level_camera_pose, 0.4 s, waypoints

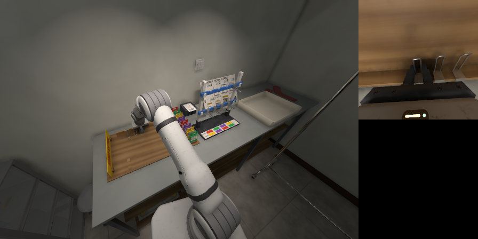R -294 680 656, -16 93 32, -89 0 -45, 19. Base. Head -14 41. Camera 715, 0 66 75, 100 0 0
R426670414484593532411500455019 B500500500 E500500

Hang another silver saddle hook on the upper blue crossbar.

R433655414483593533411500455001 B501500500
